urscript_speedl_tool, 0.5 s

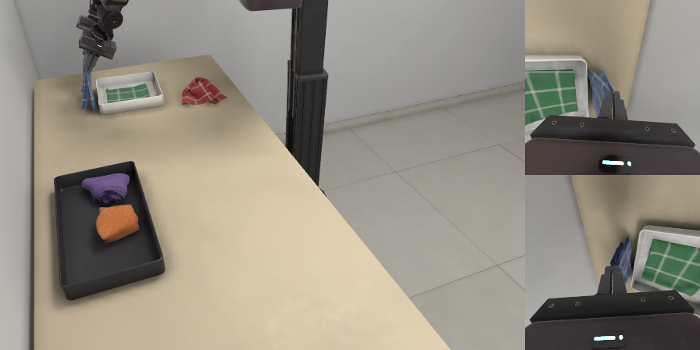R -650 634 1614, -36 84 -40, 79 51 34, 3. L -602 636 1472, -52 85 -5, -80 -51 -30, 2. Base. Camera 803, 0 60 80, 100 0 0

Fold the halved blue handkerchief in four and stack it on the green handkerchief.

speedl(in_tool([-0.006, 0.067, -0.009, -0.02, 0.00, 0.00]), a=5) # right
rq_move(247) # right
speedl(in_tool([0.001, -0.067, -0.011, 0.03, -0.01, -0.01]), a=5) # left
rq_move(248) # left
set_base([0.000, 0.000, 0.000])
